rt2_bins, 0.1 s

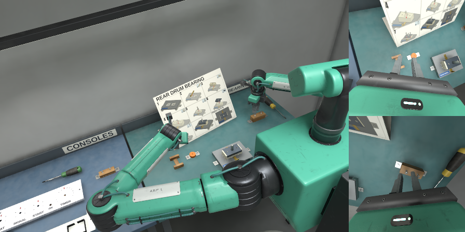R 621 -203 72, 0 -1 -100, 50 -87 1, 23. L 529 286 165, 51 -29 -81, -46 -89 2, 27. Base. Camera -304 523 1074, 73 -21 -66, -37 -92 -12

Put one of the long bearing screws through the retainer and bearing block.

0 128 128 124 128 128 128 204 128 128 128 128 128 128 193 128 128 128
